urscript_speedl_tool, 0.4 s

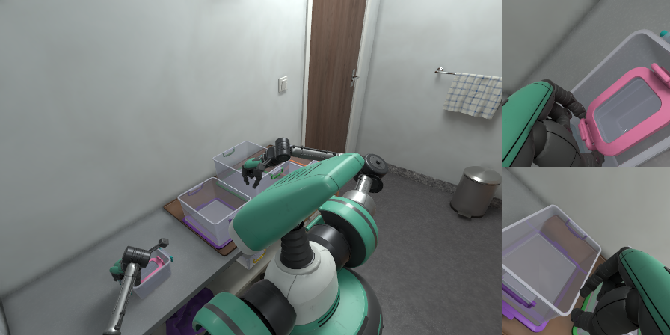R -37 621 862, -12 99 8, -81 -14 57, 7, tips 15 31 125, 16 63 126, 6 44 74, -10 40 66, -22 39 60. L -456 811 585, -10 99 -9, 77 2 -64, 23, tips 15 -21 124, 15 -73 125, 6 -45 63, -10 -43 56, -22 -42 51. Base. Camera 866, -3 54 84, 100 6 0

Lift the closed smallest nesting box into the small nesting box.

speedl(in_tool([0.000, 0.000, 0.000, 0.00, 0.00, 0.00]), a=5) # right
rq_move(237) # right
set_thumb([0.000, 0.000, 0.000]) # right
set_index([0.000, 0.000, 0.000]) # right
set_middle([0.000, 0.000, 0.000]) # right
set_ring([0.000, 0.000, 0.000]) # right
set_little([0.000, 0.000, 0.000]) # right
speedl(in_tool([0.000, 0.000, 0.000, 0.00, 0.00, 0.00]), a=5) # left
rq_move(194) # left
set_thumb([-0.004, 0.022, 0.003]) # left
set_index([-0.003, -0.022, 0.003]) # left
set_middle([0.000, 0.000, 0.000]) # left
set_ring([0.000, 0.000, 0.000]) # left
set_little([0.001, 0.000, 0.000]) # left
set_base([0.000, 0.000, 0.000])
